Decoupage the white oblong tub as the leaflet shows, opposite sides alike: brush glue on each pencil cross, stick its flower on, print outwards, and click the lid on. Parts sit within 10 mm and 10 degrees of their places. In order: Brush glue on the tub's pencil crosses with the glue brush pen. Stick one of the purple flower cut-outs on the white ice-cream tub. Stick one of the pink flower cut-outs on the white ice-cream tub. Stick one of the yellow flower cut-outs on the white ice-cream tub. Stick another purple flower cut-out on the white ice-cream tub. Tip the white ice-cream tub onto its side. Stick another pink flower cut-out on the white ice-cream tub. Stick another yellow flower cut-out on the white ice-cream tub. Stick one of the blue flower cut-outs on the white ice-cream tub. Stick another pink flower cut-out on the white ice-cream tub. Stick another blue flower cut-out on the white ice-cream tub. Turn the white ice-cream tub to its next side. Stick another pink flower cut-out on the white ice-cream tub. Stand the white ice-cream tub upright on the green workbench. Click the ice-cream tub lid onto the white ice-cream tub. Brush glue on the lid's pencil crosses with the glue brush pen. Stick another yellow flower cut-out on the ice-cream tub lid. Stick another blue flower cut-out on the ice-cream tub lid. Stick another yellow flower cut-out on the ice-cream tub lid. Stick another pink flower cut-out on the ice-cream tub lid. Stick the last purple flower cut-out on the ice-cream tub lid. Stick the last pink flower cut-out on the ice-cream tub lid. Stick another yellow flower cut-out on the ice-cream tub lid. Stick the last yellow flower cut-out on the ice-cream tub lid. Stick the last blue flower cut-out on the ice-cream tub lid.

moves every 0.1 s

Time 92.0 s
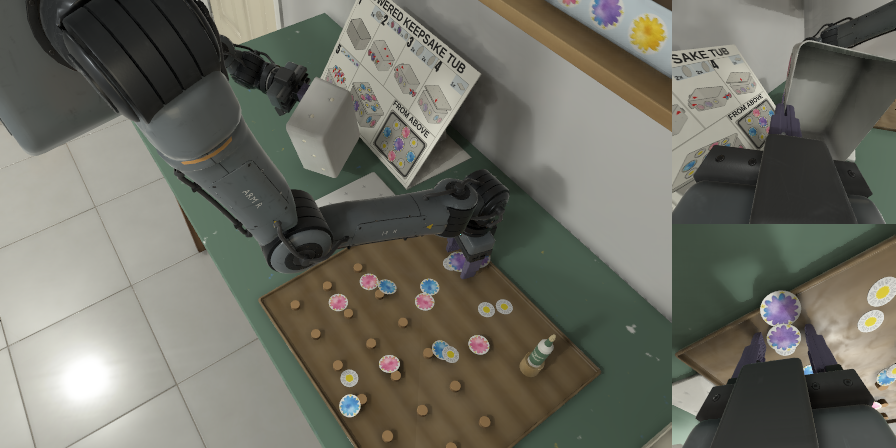C554 R565730394500600500530500405058e486650357 L498687467585500447449528419002e378634497

hold
hold
hold
L500500500
hold
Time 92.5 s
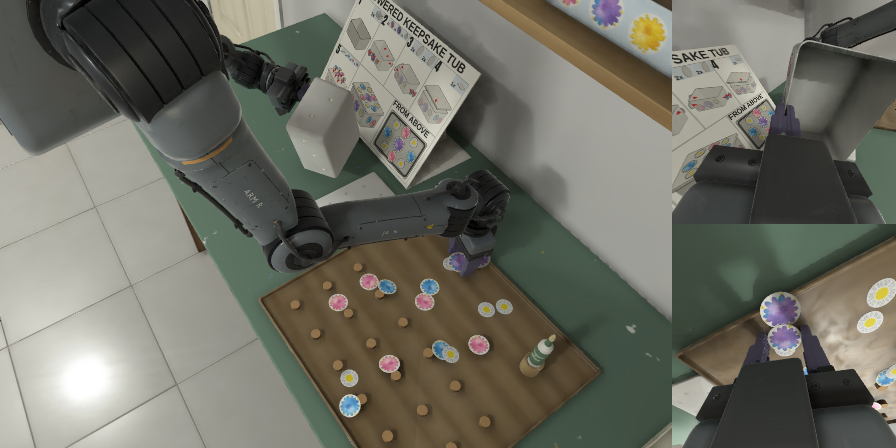C554 R565730394500600500530500405047e487650357 L499687467585500447449528419002e378634497

hold
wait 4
R498493500
R497482501500501500500 L500501500499500501500
R492471504502504499500 L500504501493500504500
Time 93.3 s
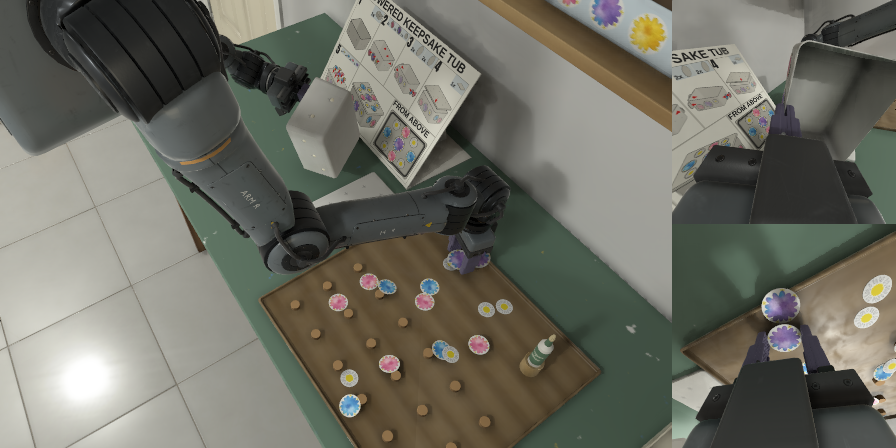C554 R565727394500600500530500405047e485651357 L499688467585501447449528418002e379634497

R486465506503508498500 L501508502486500507500
R481470507503510497500 L500510501484500508500
R480477507504510497500 L500510500484500509500
R480479508504510498500 L500510500484500509500
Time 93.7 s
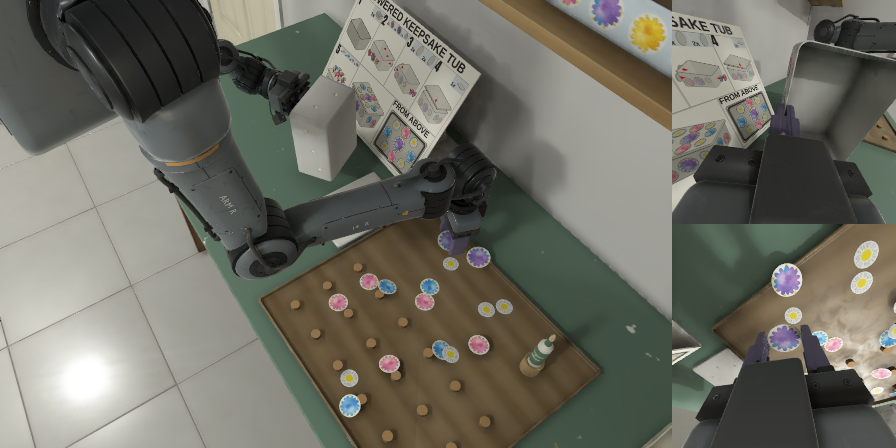C554 R557713397505600505517504402047e473653356 L499692468585499447447502415002e380637494

R480480508504510498500 L500510499484500509500
R481480508504510498500 L500510498484500509500
R480480507504510498500 L499510498484500509500
R481480507504510497500 L498510498485500509500
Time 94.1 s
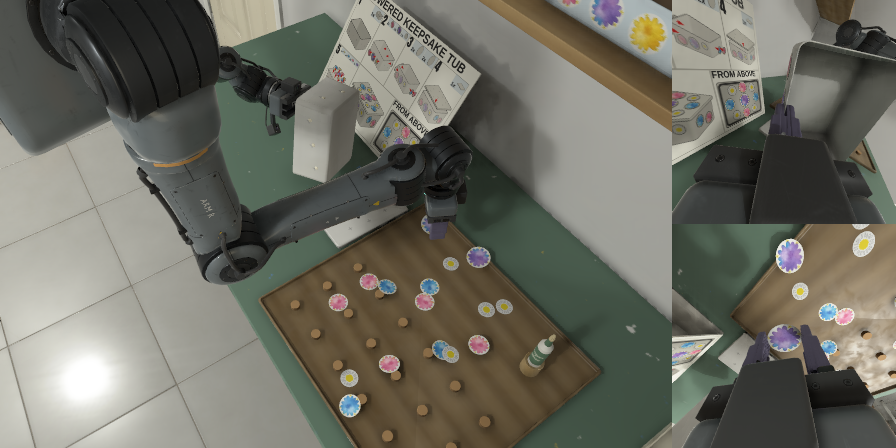C554 R548704400509599510501510401047e462654354 L499696467585497448449473418002e382640490

R481480508504511497500 L498509497485500509500
R481480509504511498500 L498509496484500509500
R481481509504510498500 L498509496484500509500
R481481509504510497500 L498508495484500508500
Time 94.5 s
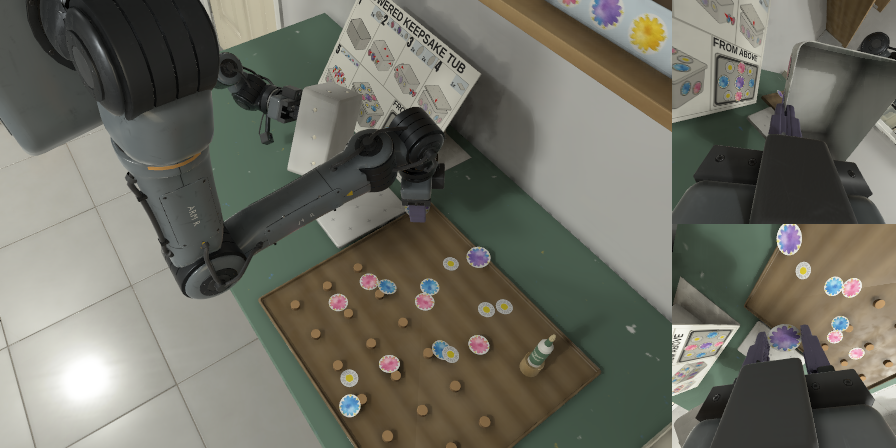C554 R540695404516598515486517402047e455654348 L498700466585497448454448428002e384642486

R481481509504511497500e492499481 L497508495484500508500
R481481510505511498500e497498480 L497508494484500509500
R481482512505511498500e505498475 L497507494484500509500
R481483513504511497500e513497472 L496506494484500509500
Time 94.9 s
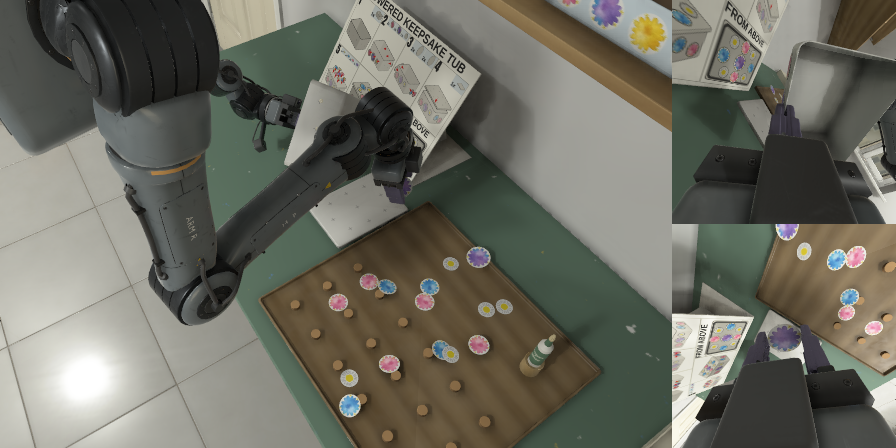C554 R532687408522596518472524407047e455653338 L496703464586496449462428442002e385644482

R481483513504510498500e519497473 L496506492484500509500
R480484513504509501500 L496506492484500509500
R479485515503507504500 L496505493485500508500
R479485517503506505500 L496504493485500508500
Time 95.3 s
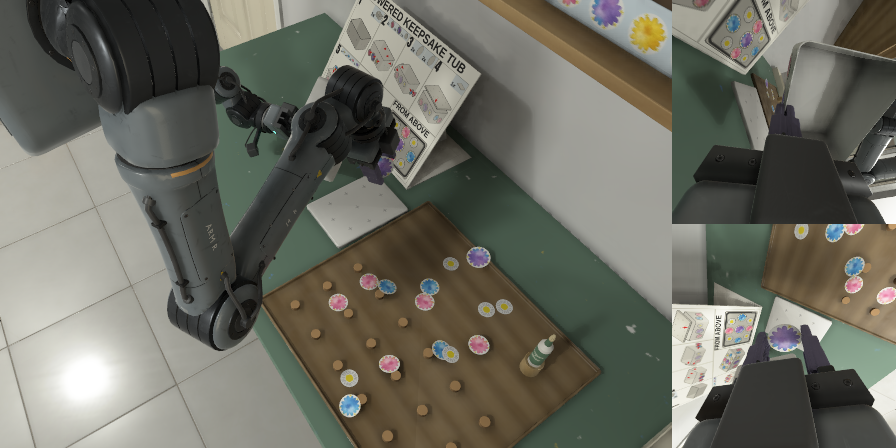C554 R522679415525595519457529414047e463652330 L494706460587495451475410464002e384646478

R478484519503506505500 L496503492485500508500e495502496
R472482526504508507500 L497502495491500505500e496501499
R465480536505511509500
R461479542505512510500 L500499501
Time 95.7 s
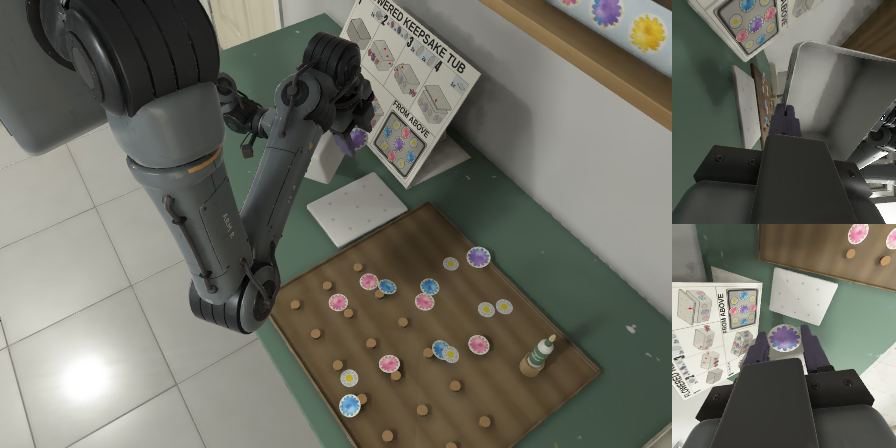C554 R509671427518596522443529423047e469653337 L493707458587495451482404478002e382647477

R464482541505511510500 L501499500500500500500
R471490534504509508500
R479498526503507506500
R489501515
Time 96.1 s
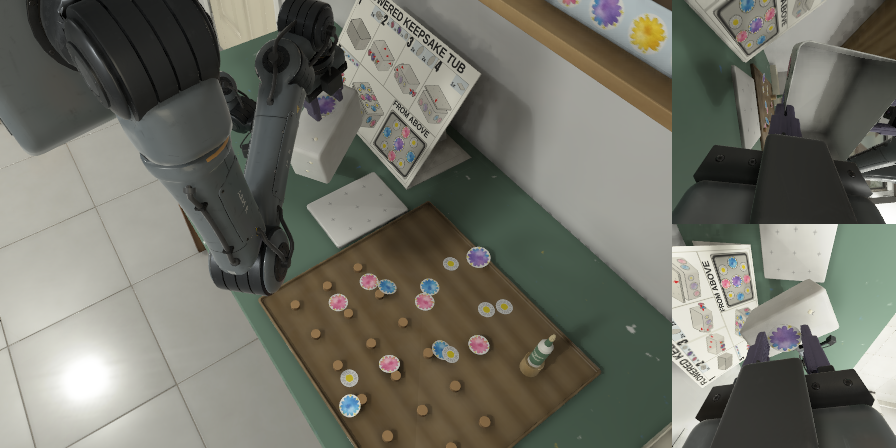C554 R496666442510596526429525434047e472654349 L493707458587495451482404478002e382647477

hold
hold
hold
R500509503
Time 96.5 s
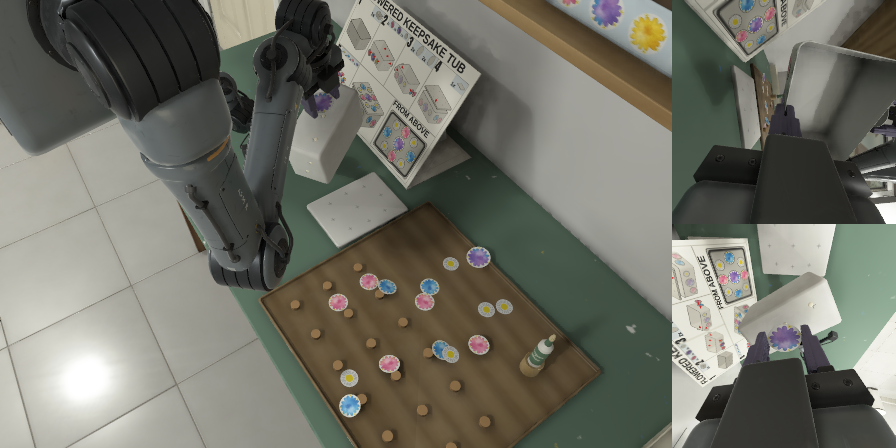C554 R495666443509596526429525434047e472654350 L493707458587495451482404477002e382647477

R501518506
R501519505
R502516504
R502512503
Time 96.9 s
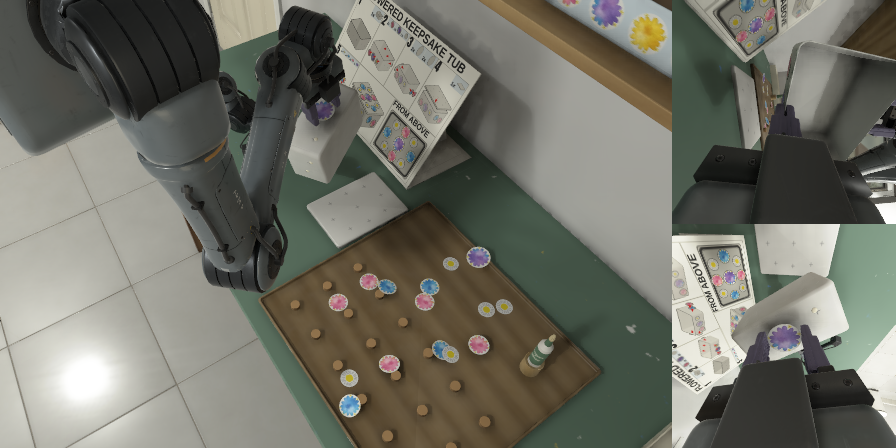C554 R496674445509596526429525434047e469654350 L493707458587495451482404477002e382647477

R501509502
R500505501
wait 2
R500500500500500500508
hold
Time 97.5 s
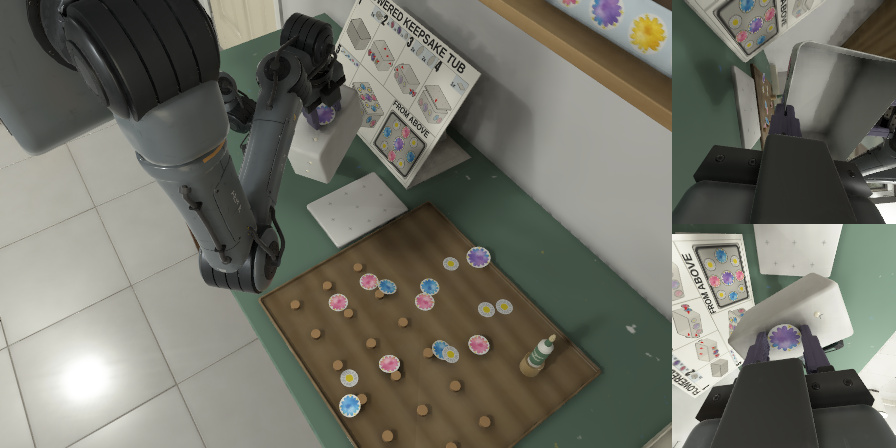C554 R496677446509596527429525434047e468654350 L493707458587495451482404477002e382647477

hold
hold
hold
hold
R500499500
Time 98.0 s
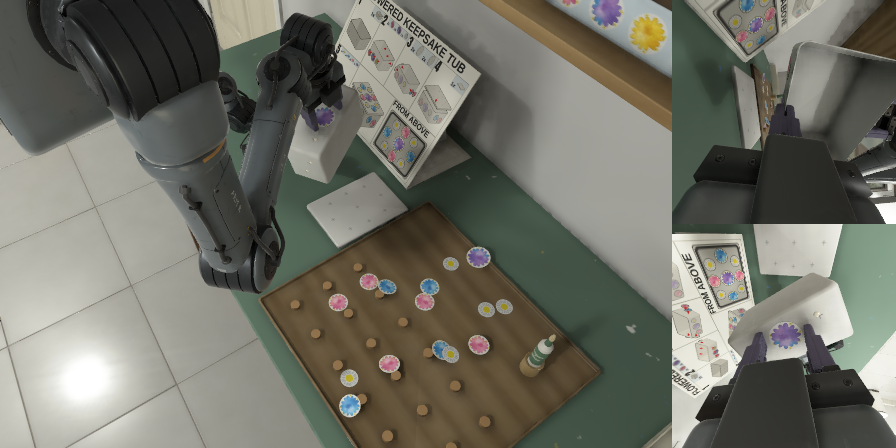C554 R496677446509596527429525434055e468654350 L493707458587495451482404477002e382647477

R500497500
R498497498
R488501489
R480506482
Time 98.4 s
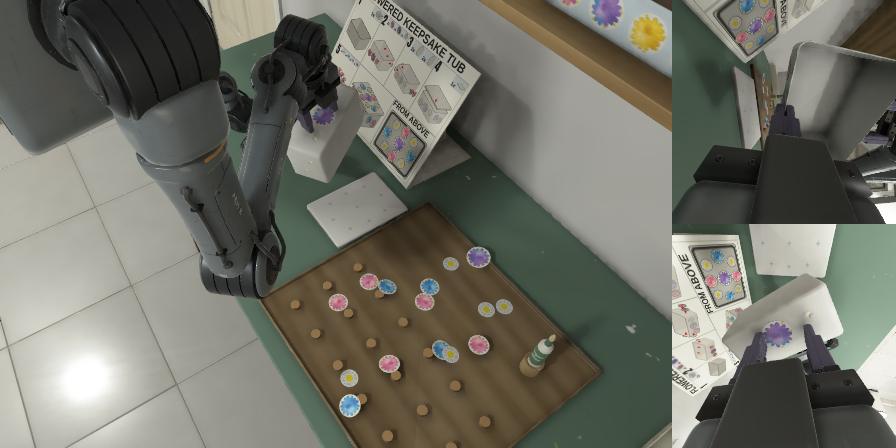C554 R492676443509596527429525434055e469654347 L493707458587495451482404477002e382647477

R485509487
R495508497
R501504502
R501500501
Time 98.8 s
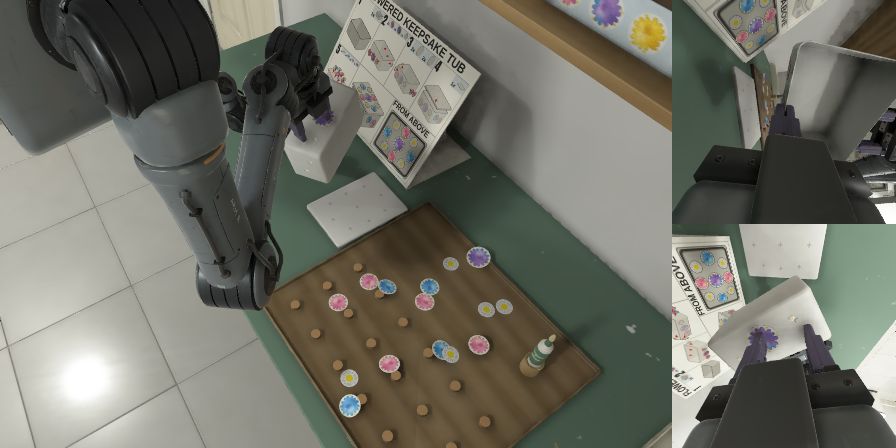C554 R490679441509596527429525434055e468654342 L493707458587495451482404477002e382647477

R499496498
R500492495
R506490485498501501500
R512494472497502501500
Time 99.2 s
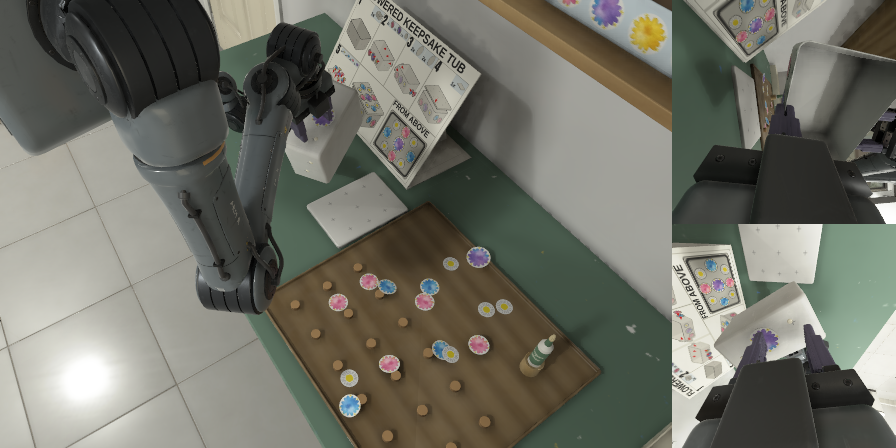C554 R492676436509596525428523435055e469654341 L493707458587495451482404477002e382647477

R520508461496502501500e481498476 L500500500
R527522453496502501500e468497474
R529528451496503501500e464495478
R530529450496503501500e464494487
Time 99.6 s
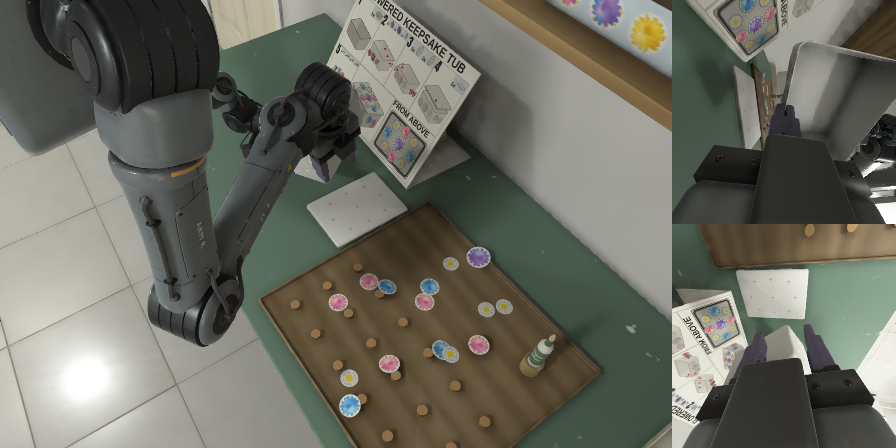C554 R503685415508598519425518436055e456652331 L493707458587495451482404477002e382647477

R532528451496502501500e465495498
R533527451495502501500e470497508
R535526452495503500500e479499515
R537525452495503500500
